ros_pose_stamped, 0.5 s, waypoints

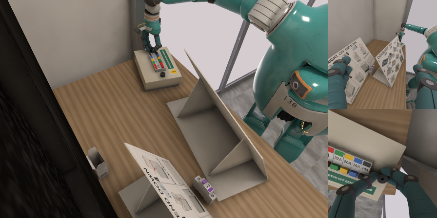R 100 -640 77, 1 0 -100, -22 -98 -1, 13, tips 0 -19 145, 12 6 146, -12 17 147. L 453 117 412, -9 -91 -40, -100 10 0, 126, tips 0 75 145, 12 -74 147, -12 -74 147. Base. Camera 818 -150 739, -55 -30 -78, -55 83 7
right_pose: {position: {x: 0.0995, y: -0.6400, z: 0.0772}, orientation: {x: -0.994, y: 0.109, z: -0.004, w: 0.003}}
right_gripper: {position: 0.0130}
right_thumb: {thumb_x: 0.0000, thumb_y: -0.0186, thumb_z: 0.1450}
right_index: {index_x: 0.0115, index_y: 0.0057, index_z: 0.1461}
right_middle: {middle_x: -0.0115, middle_y: 0.0172, middle_z: 0.1466}
left_pose: {position: {x: 0.4526, y: 0.1167, z: 0.4122}, orientation: {x: 0.562, y: -0.618, z: 0.367, w: 0.409}}
left_gripper: {position: 0.1261}
left_thumb: {thumb_x: 0.0000, thumb_y: 0.0751, thumb_z: 0.1454}
left_index: {index_x: 0.0115, index_y: -0.0741, index_z: 0.1465}
left_middle: {middle_x: -0.0115, middle_y: -0.0741, middle_z: 0.1465}
base: {forward: 0.0000, left: 0.0000, turn_left: 0.000}

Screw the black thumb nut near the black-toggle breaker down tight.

right_pose: {position: {x: 0.0980, y: -0.6437, z: 0.0768}, orientation: {x: -0.789, y: 0.614, z: -0.004, w: 0.004}}
right_gripper: {position: 0.0000}
right_thumb: {thumb_x: 0.0000, thumb_y: 0.0007, thumb_z: 0.1365}
right_index: {index_x: 0.0115, index_y: -0.0058, index_z: 0.1400}
right_middle: {middle_x: -0.0115, middle_y: 0.0007, middle_z: 0.1398}
left_pose: {position: {x: 0.4522, y: 0.1167, z: 0.4126}, orientation: {x: 0.562, y: -0.619, z: 0.368, w: 0.409}}
base: {forward: -0.0001, left: -0.0001, turn_left: 0.000}
